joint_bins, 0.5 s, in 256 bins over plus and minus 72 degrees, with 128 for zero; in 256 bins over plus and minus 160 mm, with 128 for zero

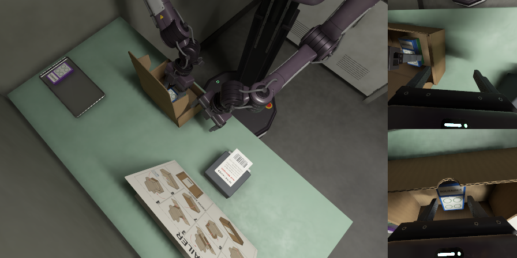R joints 38 56 -89 109 -24 -61 126, 400 -225 40, 44 -16 -88, 34 94 0, 69. L joints 6 -9 -19 85 -47 -76 46, 448 -62 87, 12 -34 -93, 36 89 -28, 100. Torso joints 866. Base. Camera 768 60 902, -30 -15 -94, -47 88 1

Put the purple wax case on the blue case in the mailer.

121 144 142 154 107 120 142 160 128 128 128 128 128 128 128 232 128 128 128 128
